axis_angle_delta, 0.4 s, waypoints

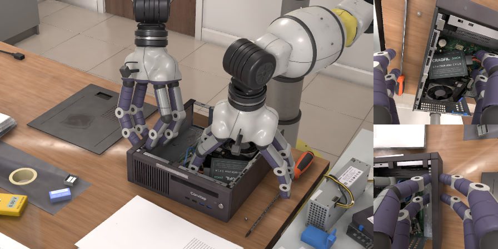R 1000 122 83, 31 23 -92, 11 -97 -21, 17, tips 29 -22 235, 29 21 235, -29 24 235, -29 -20 235. L 934 364 48, -15 -6 -99, 35 -94 1, 202, tips 29 116 234, 29 -115 234, -29 -116 235, -29 115 234. Camera 1923 925 930, -67 -50 -55, -61 79 2

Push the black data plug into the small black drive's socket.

right position: 0.0 0.1 0.0; rotation: 0.93 0.35 -0.12 0.1; gripper: 1.7; thumb: 0.0 0.0 0.0; index: 0.0 0.0 0.0; middle: 0.0 0.2 -0.1; ring: 0.0 0.8 0.0
left position: 0.2 0.2 -0.2; rotation: 0.87 0.25 0.42 0.5; thumb: 0.1 -0.1 0.1; index: 0.0 0.0 0.0; middle: 0.0 0.0 0.0; ring: 0.0 0.0 0.0
